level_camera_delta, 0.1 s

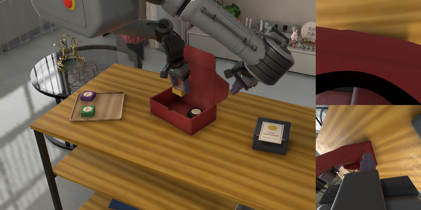R 256 757 1250, -24 88 40, 52 47 -72, 0. L 61 823 1396, 15 98 14, 69 0 -73, 53. Base. Camera 933, -2 54 84, 100 4 0

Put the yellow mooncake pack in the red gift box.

R500500500500500500501 L501537501500500500497
